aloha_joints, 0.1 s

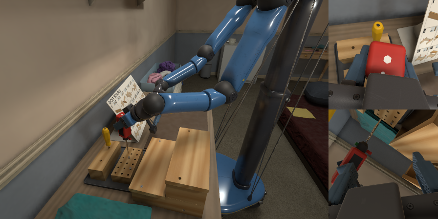R joints -38 38 33 68 -37 46, 542 311 206, 18 86 -48, -71 -22 -66, 94. L joints 36 17 83 42 -72 -60, 613 429 260, 72 -27 -64, -35 -94 0, 46. Torso joints 834. Base. Camera 324 963 681, 16 -84 -52, -98 -19 0
[0.631, 0.299, 1.453, 0.736, -1.263, -1.039, 0.49, -0.671, 0.660, 0.568, 1.194, -0.650, 0.795, 1.00, 0.834, 0.000, 0.000, 0.000]

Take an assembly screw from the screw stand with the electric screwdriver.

[0.632, 0.305, 1.500, 0.728, -1.301, -1.004, 0.39, -0.671, 0.660, 0.569, 1.194, -0.650, 0.795, 1.00, 0.834, 0.000, 0.000, 0.000]
